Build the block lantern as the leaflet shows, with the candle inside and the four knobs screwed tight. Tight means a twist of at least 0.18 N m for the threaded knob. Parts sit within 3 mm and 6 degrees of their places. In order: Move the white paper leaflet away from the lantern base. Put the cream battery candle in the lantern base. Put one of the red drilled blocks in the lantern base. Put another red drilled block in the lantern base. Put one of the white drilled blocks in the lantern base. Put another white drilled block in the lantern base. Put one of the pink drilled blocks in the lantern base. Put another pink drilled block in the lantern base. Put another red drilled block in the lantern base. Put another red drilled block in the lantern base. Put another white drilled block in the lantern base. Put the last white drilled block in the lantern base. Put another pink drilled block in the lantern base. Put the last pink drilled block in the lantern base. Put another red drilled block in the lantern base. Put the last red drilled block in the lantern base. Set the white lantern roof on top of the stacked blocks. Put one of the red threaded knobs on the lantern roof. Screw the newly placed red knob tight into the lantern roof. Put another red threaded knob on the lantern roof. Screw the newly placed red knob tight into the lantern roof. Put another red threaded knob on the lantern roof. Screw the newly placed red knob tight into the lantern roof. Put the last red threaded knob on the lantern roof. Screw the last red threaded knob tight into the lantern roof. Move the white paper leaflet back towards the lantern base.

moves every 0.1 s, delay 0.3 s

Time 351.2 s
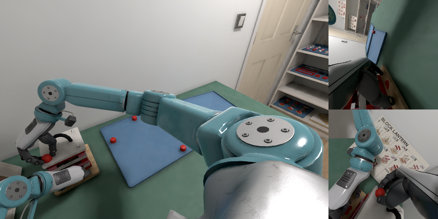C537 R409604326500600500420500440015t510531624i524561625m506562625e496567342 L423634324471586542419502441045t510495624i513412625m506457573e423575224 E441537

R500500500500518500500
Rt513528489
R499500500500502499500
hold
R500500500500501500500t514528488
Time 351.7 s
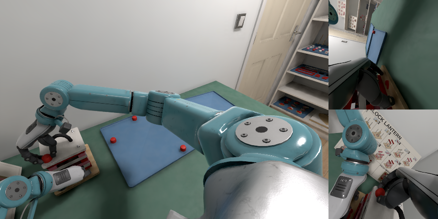C537 R409604326500600500409500459015t510531624i524561625m506562625e500568344 L423633324471586542419502441045t510495624i513412625m506457573e423575224 E441537

hold
hold
R500500499500508499500
R500500499500515499500
R500500499500512500500
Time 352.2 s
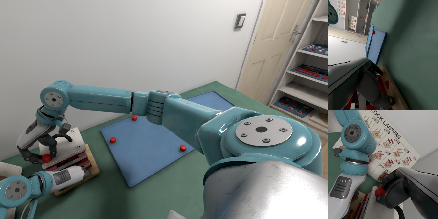C537 R409604326500600500408500460015t512531624i524562625m506562625e500568344 L423633324471586542419502441045t510495624i513412625m506457573e423575224 E441537

Rt514528489i497486495
hold
hold
R500500498500513499500
R500500498500524499500
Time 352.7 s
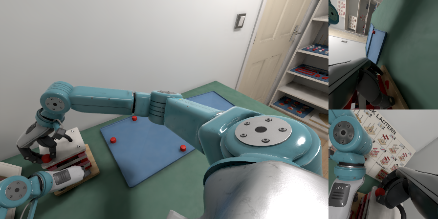C537 R409604326499600500404499473016t512531624i524562625m506562625e501568344 L423633324471586542419502441046t510495624i513412625m506457573e423575224 E441537

R500500498500519500500t515528488
hold
hold
hold
R499500498500499499500t509515496i499493498m500492497
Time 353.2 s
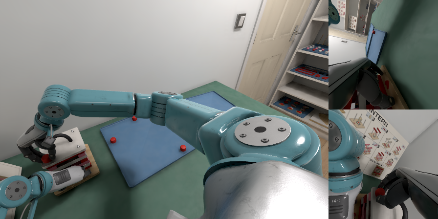C537 R409604326500600500400500495016t512531624i523562625m506562625e502569344 L423633324471586542419502441046t510495624i513412625m506457573e422575224 E441537

Rt500499500i500499500m500499500
R500500498499498499500i500501500m500501500
R500501499499498500500t500499500i500502500m500502500
R500501500500498500500t501499500i500502500
R500501500500498500500t501498500i500503500m500502500
R499501500500497499500t502492500i500508500m500507499
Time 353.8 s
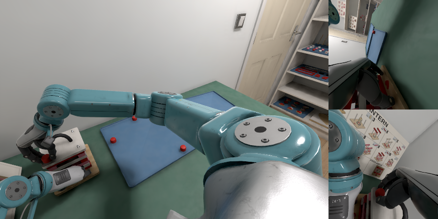C537 R409604326500600500400500493019t511529624i524563625m506563626e502569344 L423634324471586542419502441046t511495624i513412625m506457573e423575224 E441537

R499499501t503493500i500506500m500508499
R499489501t502496500
R500477502t502499500i500501500m500502500e498486504
R504468505500502500500t501501500
R510466510500506500500
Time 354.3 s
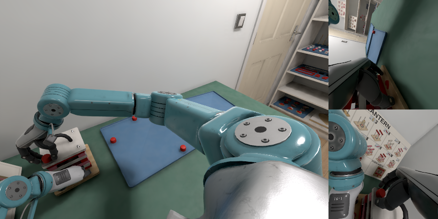C537 R409604325500600500401500489029t513524624i524569625m506568625e501568345 L423634324471586542419502441045t510495624i513412625m506457573e423575224 E441537

R521476521500513500500
R531488530500519500500
R537498535500523500500
R537503537500524499500
R533512537500523499500
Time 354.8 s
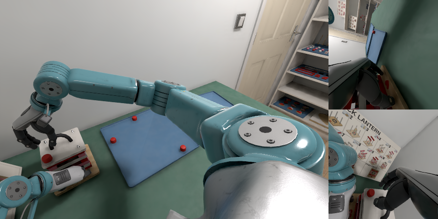C537 R414589330500600500400500499034t515522624i524571625m506572625e505562348 L423634325471586542419502441045t510495624i513412625m506457573e423575224 E441537

R528522537500522499500t500499500i500501500
R522533535500520500500
R516539534500518500500
R514542532500517499500i500501500e514507499
R513543530500517499500
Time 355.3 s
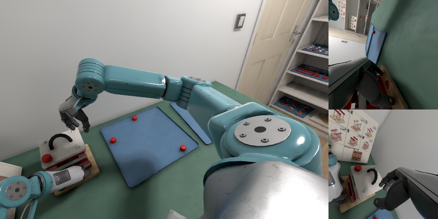C537 R430591347500600500407500536034t515522624i524571625m506572625e523562354 L423634325471586542419502441045t510495624i513412625m506457573e423575224 E441537

R512543529500516500500
R511542527500515500500
R509534522500512500500
R506525516501508500500
R503513509501504500500
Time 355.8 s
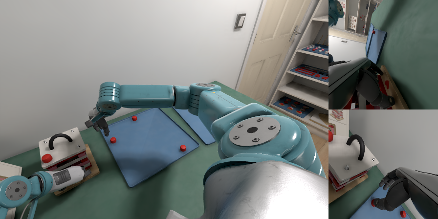C537 R439612364501600500424501565036t515522624i524572625m506572625e531567353 L423634324471586542419502441045t510495624i513412625m506457573e423575224 E441537

R501505504500502500500
hold
hold
hold
hold
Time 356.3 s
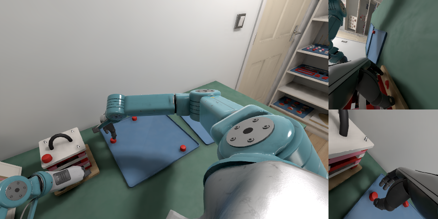C537 R443625372500600500435500576036t515522624i524572625m506572625e532571351 L423634324471586542419502441045t510495624i513412625m506457573e423575224 E441537

R499501500
hold
R499501500
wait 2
R499508501
R499515501
R499518501
R499516501
R499514500
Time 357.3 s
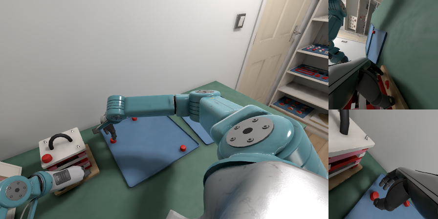C537 R442627372500600500435500576036t515522624i524572625m506572625e531571351 L423634325471586542419502441045t510495624i513412625m506457573e423575224 E441537

R500512501
R500507501
hold
hold
R499501501t500502500i500497500m501498500
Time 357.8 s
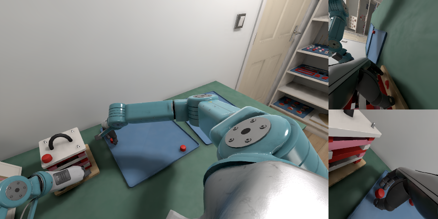C537 R442634372500600500435500576036t515522624i524572625m506572625e531574350 L423634324471586542419502441045t510495624i513412625m506457573e423575224 E441537

Rt500505500i500495500m501492500
Ri500495500m500496500
Rt500504500i500495500m500496500
Rt500503500i500495500m500496500
Rt500503500i500496500
Rt500504500
Rt500501500m499500500
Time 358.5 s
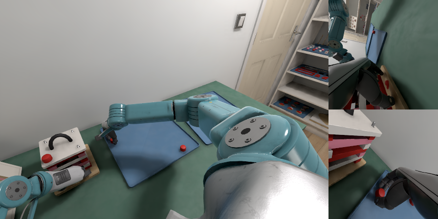C537 R442634372500600500435500576026t515526624i524568625m506567625e531574350 L423634324471586542419502441045t510495624i513412625m506457573e423575224 E441537

Rt501505499i500498499m500498499
Rt501509497i499496498m500496498
Rm500495498
Rt500507498i499496499
Rt500506499
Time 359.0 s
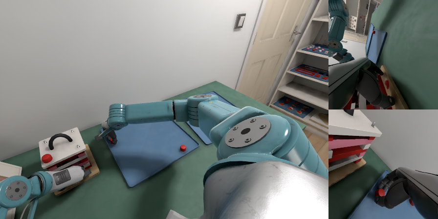C537 R442634372500600500435500576021t515528624i524563625m506565625e531574350 L423634324471586542419502441045t510495624i513412625m506457573e423575224 E441537

hold
hold
R499489500
R499475500500498500500
R497466496500488500500
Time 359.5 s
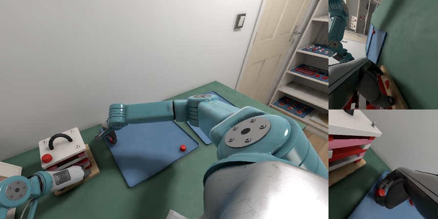C537 R442634372500600500435500576019t515529624i523562625m506564625e531574350 L423634324471586542419502441045t510495624i513412625m506457573e423575224 E441537

R495464492500478500500
R493466489500471500500e508478508
R493470488500467500500t500509498m500495499
R492471487499465500500t500510497i500496499m500495498
R492472487499465500500m500494498
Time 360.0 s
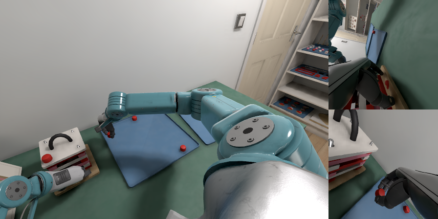C537 R441621370500600500424500565019t515529624i523562625m506564625e533569352 L423634324471586542419502441045t511495624i513412625m506457573e423575224 E441537

R492472487499465500500
R492474487499465500500
R492479487500465500500
R492484487500465500500
R492489487500465500500
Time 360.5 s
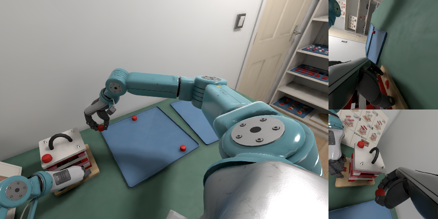C537 R438605363500600500400500508018t515530624i524562625m507564625e533561354 L423634324471586542419502441045t510495624i513412625m506457573e423575224 E441537

R492492487500465500500
R492495487500465499500
R492496486500465499500
R492498485500465500500
R491500484500465500500
